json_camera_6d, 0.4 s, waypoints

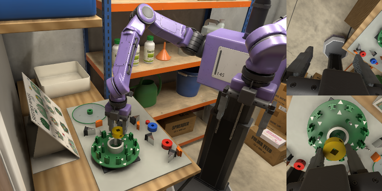R -106 141 929, -6 85 53, -96 -20 21, 51. L 258 70 589, -7 85 52, -79 -36 49, 94. Base. Camera 770, 7 -85 -52
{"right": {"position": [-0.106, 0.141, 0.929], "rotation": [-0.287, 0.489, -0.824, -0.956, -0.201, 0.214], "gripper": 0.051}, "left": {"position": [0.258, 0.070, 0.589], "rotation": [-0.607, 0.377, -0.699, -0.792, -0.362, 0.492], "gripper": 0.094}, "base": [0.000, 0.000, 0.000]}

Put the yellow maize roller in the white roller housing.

{"right": {"position": [-0.117, 0.144, 0.936], "rotation": [-0.288, 0.487, -0.825, -0.955, -0.209, 0.210], "gripper": 0.041}, "left": {"position": [0.258, 0.070, 0.589], "rotation": [-0.607, 0.378, -0.699, -0.792, -0.363, 0.492], "gripper": 0.094}, "base": [0.000, 0.000, 0.000]}
